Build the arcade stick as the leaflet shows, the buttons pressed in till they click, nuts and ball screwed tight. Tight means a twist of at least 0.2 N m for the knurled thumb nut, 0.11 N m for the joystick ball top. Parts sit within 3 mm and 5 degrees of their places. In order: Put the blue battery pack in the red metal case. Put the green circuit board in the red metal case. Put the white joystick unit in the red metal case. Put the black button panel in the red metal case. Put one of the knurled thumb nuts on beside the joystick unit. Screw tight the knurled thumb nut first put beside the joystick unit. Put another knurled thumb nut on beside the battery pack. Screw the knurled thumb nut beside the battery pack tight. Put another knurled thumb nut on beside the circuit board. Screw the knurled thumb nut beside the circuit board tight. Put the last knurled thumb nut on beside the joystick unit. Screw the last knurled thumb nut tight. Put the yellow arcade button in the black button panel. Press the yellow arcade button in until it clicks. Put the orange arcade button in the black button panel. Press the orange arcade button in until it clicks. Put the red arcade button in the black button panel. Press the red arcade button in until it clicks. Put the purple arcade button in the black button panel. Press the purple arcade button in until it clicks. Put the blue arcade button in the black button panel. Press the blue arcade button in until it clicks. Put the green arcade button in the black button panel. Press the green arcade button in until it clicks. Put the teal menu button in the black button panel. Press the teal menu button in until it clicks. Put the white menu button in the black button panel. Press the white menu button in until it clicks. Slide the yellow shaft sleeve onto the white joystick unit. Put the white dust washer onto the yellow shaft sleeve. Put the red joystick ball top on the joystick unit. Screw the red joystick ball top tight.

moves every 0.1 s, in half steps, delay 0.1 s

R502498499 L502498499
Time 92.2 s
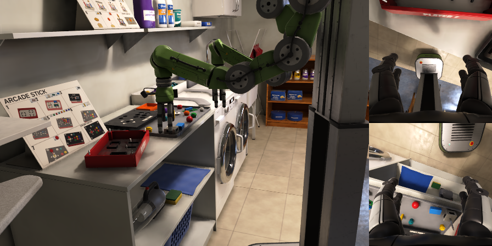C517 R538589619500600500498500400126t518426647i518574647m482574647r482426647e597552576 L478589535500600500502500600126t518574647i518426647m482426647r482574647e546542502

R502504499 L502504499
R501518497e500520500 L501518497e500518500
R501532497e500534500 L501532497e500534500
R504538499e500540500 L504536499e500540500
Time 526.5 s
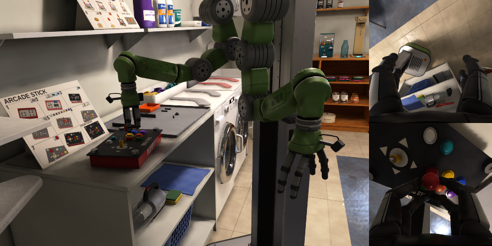C517 R442593539500600500447500585027t518479647i518522647m482506642r482493642e510542575 L574602433500600500421500438126t518574647i518426647m482426647r482574647e557567502

R490488440498432501500
R494490458498448501500
R498492475498468501500
R499496492498488501500
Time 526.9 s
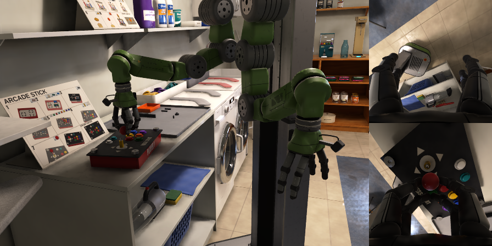C517 R441591531500600500423500564027t518479647i518522647m482506642r482493642e506539570 L574602433500600500421500438126t518574647i518426647m482426647r482574647e557567502

R502498499
hold
hold
hold
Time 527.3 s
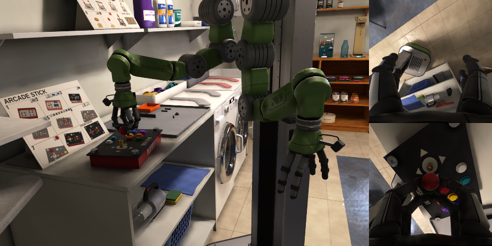C517 R441591530500600500422500563028t518479647i518522647m482506642r482493642e506539570 L574602433500600500421500438126t518574647i518426647m482426647r482574647e557567502

R500500500500498500500
R497500497500492500500
R494500496499490503500
R494502496499490503500
R496502495500488500500
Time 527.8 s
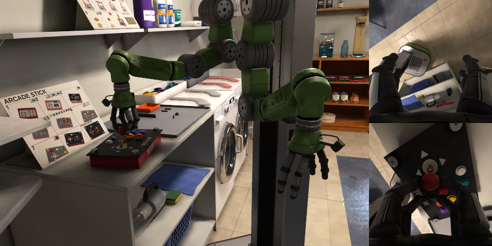C517 R439591529500600500419500559028t518479647i518522647m482506642r482493642e505538569 L574602433500600500421500438126t518574647i518426647m482426647r482574647e557567502

R496502495500488500500
R494500494500490500500
R494502496500490500500
R496502495500490500500
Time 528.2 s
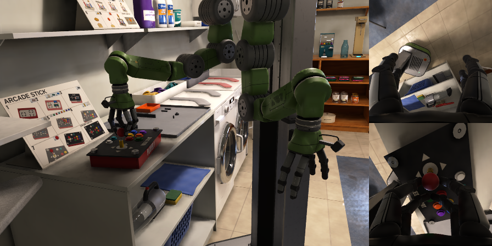C517 R438592528500600500414500552028t518479647i518522647m482506642r482493642e503538568 L574602433500600500421500438126t518574647i518426647m482426647r482574647e557567502

R499504496499492503500
R500508500
R501510502
R501506502
